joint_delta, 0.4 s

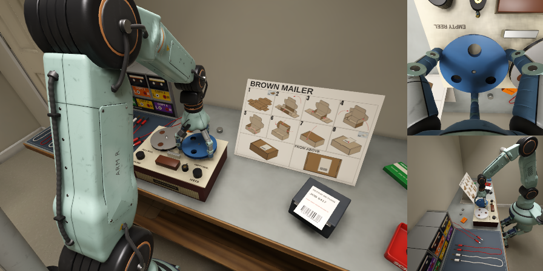R joints -1 9 114 -1 49 -55, 394 3 937, -3 -1 -100, 56 83 -2, 119, tips 0 -70 147, 57 32 147, -59 33 146. Torso joints 210. Base. Camera -108 -242 1454, 69 31 -65, 33 -94 -8

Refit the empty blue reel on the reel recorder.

R500508507500484501485t500511502i487492501m514490501 B500500500
